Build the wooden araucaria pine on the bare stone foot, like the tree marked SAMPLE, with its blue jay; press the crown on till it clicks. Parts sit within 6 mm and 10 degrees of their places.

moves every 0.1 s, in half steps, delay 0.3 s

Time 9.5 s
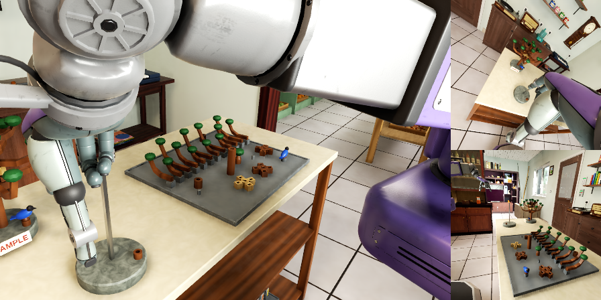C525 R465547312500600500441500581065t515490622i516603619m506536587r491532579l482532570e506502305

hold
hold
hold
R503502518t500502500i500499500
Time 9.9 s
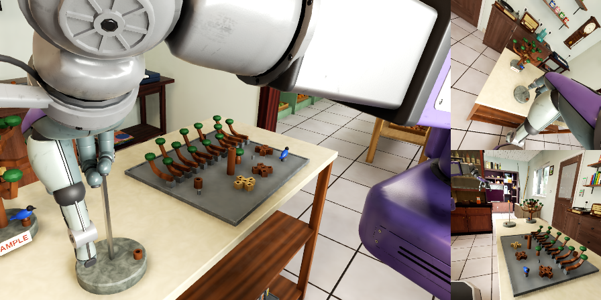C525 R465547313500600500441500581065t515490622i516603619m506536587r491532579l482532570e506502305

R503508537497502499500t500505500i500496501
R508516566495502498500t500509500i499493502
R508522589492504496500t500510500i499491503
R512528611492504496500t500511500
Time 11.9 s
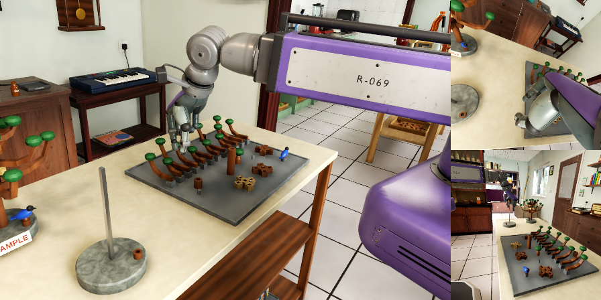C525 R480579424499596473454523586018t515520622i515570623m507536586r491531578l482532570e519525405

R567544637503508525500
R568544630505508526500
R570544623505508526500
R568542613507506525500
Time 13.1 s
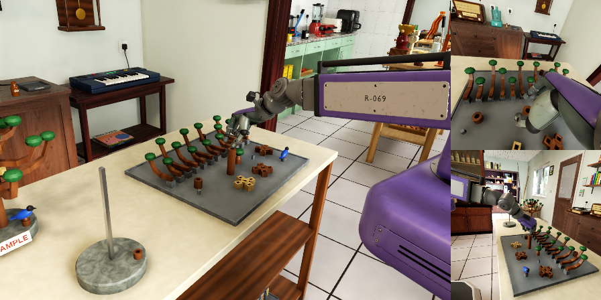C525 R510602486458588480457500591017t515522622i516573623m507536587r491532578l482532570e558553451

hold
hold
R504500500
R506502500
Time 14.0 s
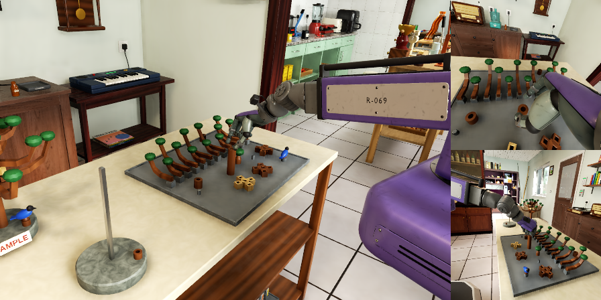C525 R511604487457588480458500591017t515522622i516573623m507536587r491532578l482532570e559555451

R502514499
R500506500
hold
hold
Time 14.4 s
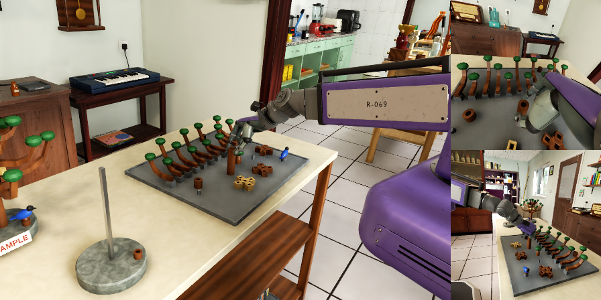C525 R511608487457588481458500591017t515522622i516573623m507536587r491532578l482532570e559559452

Rt500501501i500498500
R503500501t500504501i500495500
Ri500494500
Rt500505500i500494500
Rt499506499i500494499
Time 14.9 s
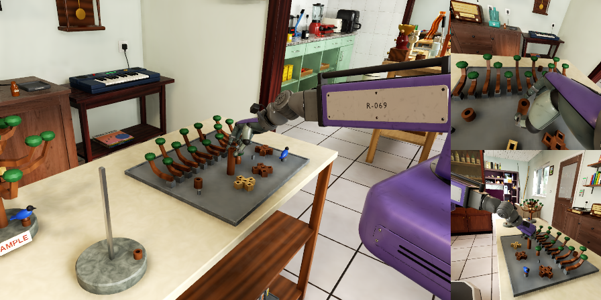C525 R511609487457588481458500591016t515523622i516571623m507536587r491532578l482532570e559559452

Rt499506499i500495499
hold
Rt501503499i500499500m500500499
Rt501510497i501492499m500499497r500499496l501499498
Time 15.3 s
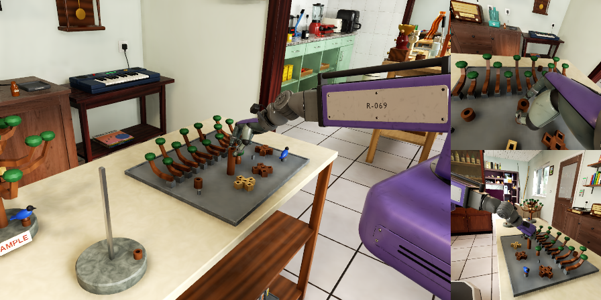C525 R511609487457588481458500591007t515528622i515564622m507536587r491532578l482532570e559559452

Rt502516494i502484496m500498496l502499496
Rt502516494i503482495m500498496r500499496
Rt502518494i503481495m500498496r500499496l502500496
Rm500498496r500499496l502500496
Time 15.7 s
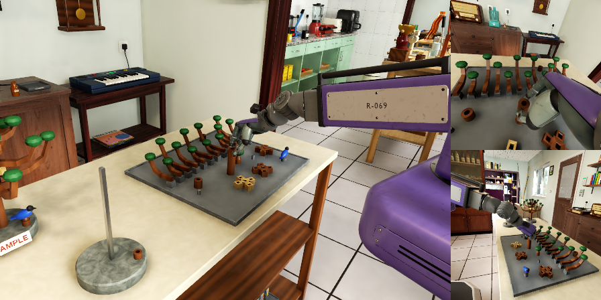C525 R511609487457588481458500591004t515531621i516564622m507535584r491531575l482531567e559559452

Rm500499496r500499496
Rm500499496r500499496l501499496
Rm500499496r500499496l500499496
Rm500499496r500499496
Rm500499496r500499496l500500497
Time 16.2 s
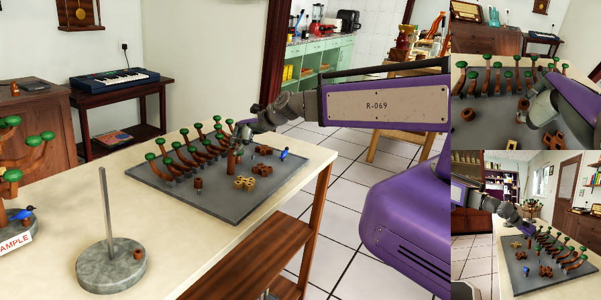C525 R511609487457588481458500591002t515531622i516563622m507533579r492530571l484531562e559559452

R502498499m500499496r500500496
hold
Rm500500497r500500496l500501499
R502498499
hold
Rm500501498
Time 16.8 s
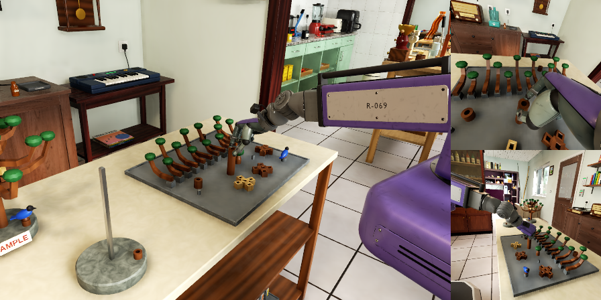C525 R511609487457588481458500591002t515531622i516563622m507532571r492528564l483531556e559559452

R502494499
R502488499
R502478499
R502466499
R492454490499500498500
R476444475499502496500
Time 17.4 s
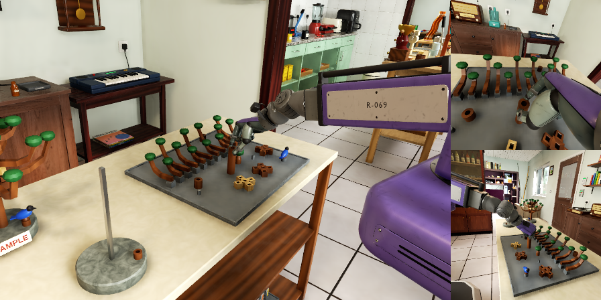C525 R511607487457588481458500591002t515531622i516563622m507533570r492528564l483531556e559557451

R458438456496504495500
R444434442495504491500
R435434430494504489500
R428434422494506489500
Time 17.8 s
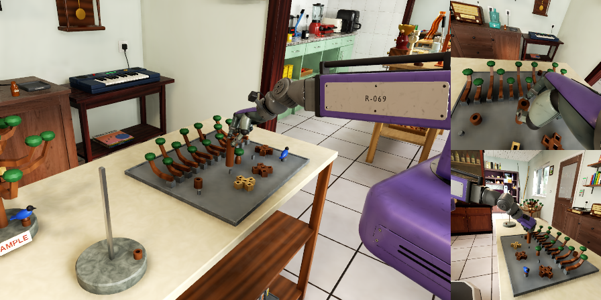C525 R507597483459589480460502592002t515531622i516563622m507533570r492528564l483531556e555549447

R423434416495506491500
R421432410495506491500
R422432405495506493500
R423432398496508495500
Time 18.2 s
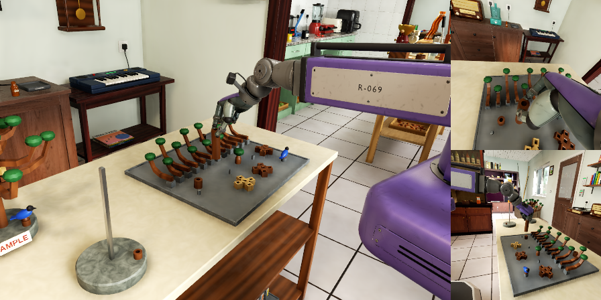C525 R492583466465591479464508593002t515531622i516563622m507533570r492528564l483531556e542536436

R426434393499508496500
R430434387499508498500
R436436385500508500500
R441438383501508504500
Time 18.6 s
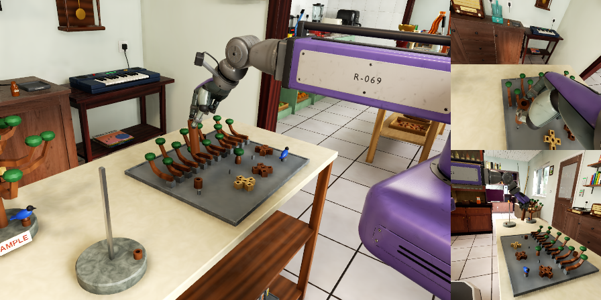C525 R477570446468592479470510595002t515531622i516563622m507533570r492528564l483531556e528525420

R443438383504508505500
R446440379505508507500
R449444380505508507500
R453450385505508509500
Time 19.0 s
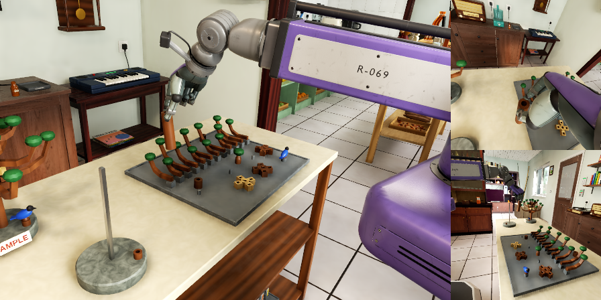C525 R467560427465592483475508596002t515531622i516563622m507533570r492528564l483531556e518516400

R456456388505508509500
R457460392505506509500
R461472401503506507500
R465484413503506507500
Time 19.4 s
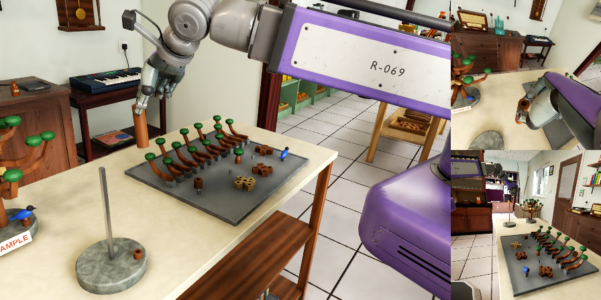C525 R457550404460591489481503598002t515531622i516563622m507533570r492528564l483531556e511510379

R473498429502504506500
R480510448502502506500
R489512470
R495508487
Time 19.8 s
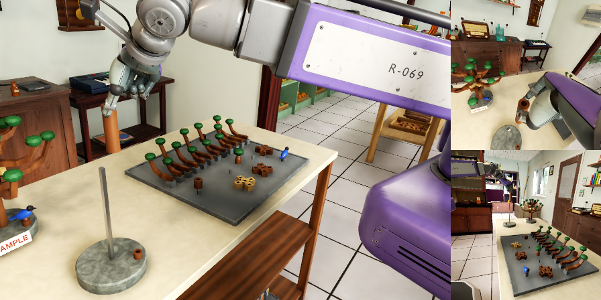C525 R450547387456589494485499599002t515531622i516563622m507533570r492528564l483531556e505508363

R499500498498500501500
hold
R503498501
hold
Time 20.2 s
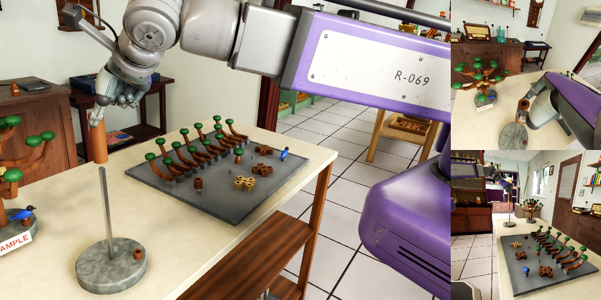C525 R448548382454589494485499599002t515531622i516563622m507533570r492528564l483531556e504510360

hold
hold
R503498503
hold
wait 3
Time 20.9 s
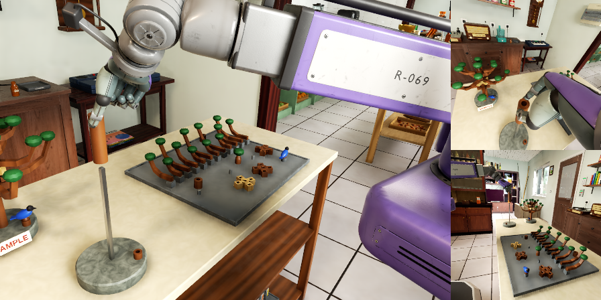C525 R448548383454589494485499599002t515531622i516563622m507533570r492528564l483531556e504510360

R501502502
R501506502500498500500
R500508500
R502508499
R502510499
R503510501
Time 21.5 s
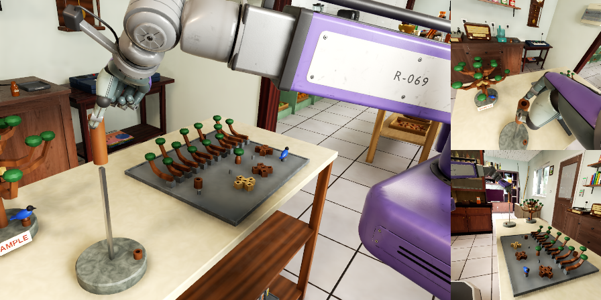C525 R448550383454589493484499599002t515531622i516563622m507533570r492528564l483531556e504511360

R503510501
R503508501
R501508502
R501506502
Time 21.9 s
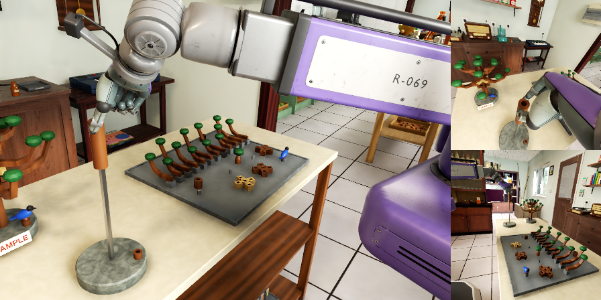C525 R448552382454589493484499599002t515531622i516563622m507533570r492528564l483531556e504513360

hold
R503500501
hold
hold
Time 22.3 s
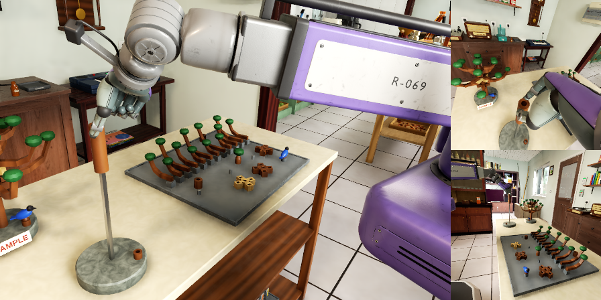C525 R448553383454589493484499599002t515531622i516563622m507533570r492528564l483531556e504514360

R503502501
R503510501
R503528501
R503544501
R503560501
R503566501
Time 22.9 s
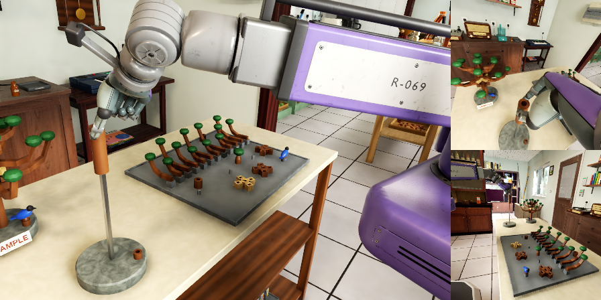C525 R448555383454589493484499599002t515531622i516563622m507533570r492528564l483531556e504516360

R503568501
R503568501
R503570501
R503568501
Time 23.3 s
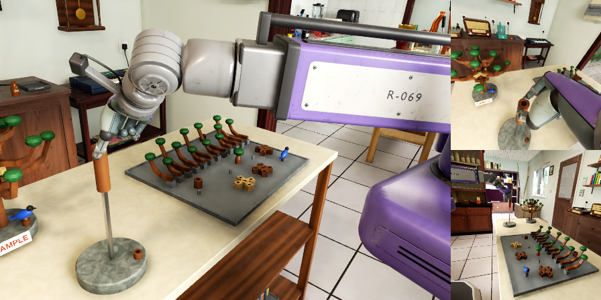C525 R448568383454589494484499599002t515531622i516563622m507533570r492528564l483531556e504526360

R503570501
R503568501
R503568501
R503568501
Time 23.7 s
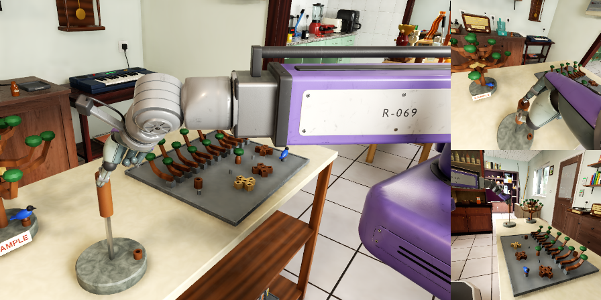C525 R448582383454589493484499599002t515531622i516563622m507533570r492528564l483531556e504537360

R503566501
R503562501498500501500
R503550501
R503538501
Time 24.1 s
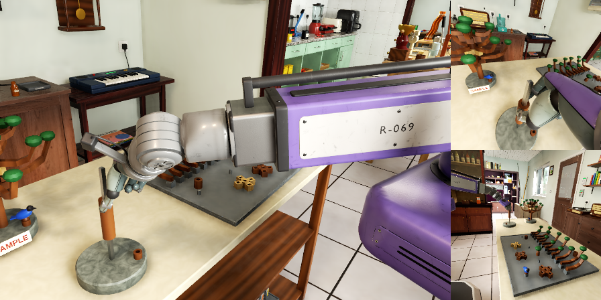C525 R448596383454589493484499599002t515531622i516563622m507533570r492528564l483531556e504548360

R503522501
R503512501t501513496i502486497
Rt501505499i501495499r500500499
Rt500499500i500501500r500500501
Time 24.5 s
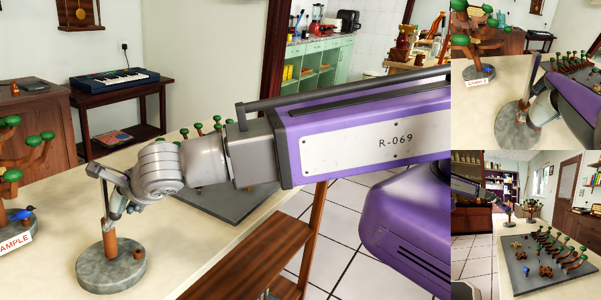C525 R448604383454588493484500599002t515531622i516563622m507533570r492528564l483531556e504555361

Rr499500500
Ri500501500r500500499
Rt500500499i500501500r500500499
Rt500498499i499503500
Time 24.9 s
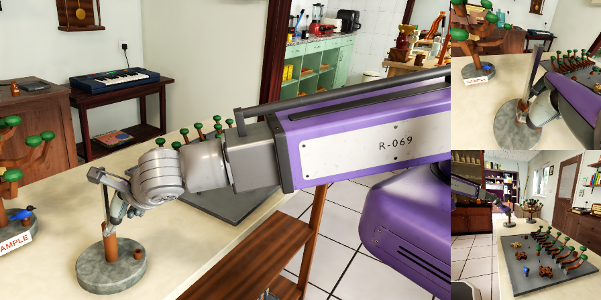C525 R448605383454588493484500599005t515528622i516564622m507533570r492528565l483531556e504555361

Rt500494499i499508500m500500504r500500503l500499504
Rt500493500i500509500m500501505r500499505l500500504
Rt500495500i500506500m500502511r499502509l500500507
Rt500498501m500501506l500500507
